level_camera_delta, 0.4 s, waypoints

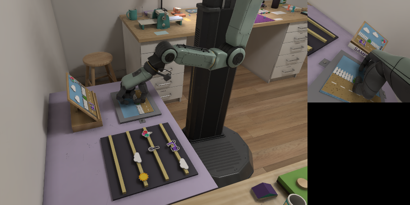R -99 576 781, -13 99 -3, -97 -13 -22, 10, tips 22 36 126, 23 78 131, 8 52 89, -13 48 80. Base. Camera 577, 0 59 81, 100 1 0

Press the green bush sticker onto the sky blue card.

R500492500500500501506t501494506i500501499m500500500r500500500 B500500500
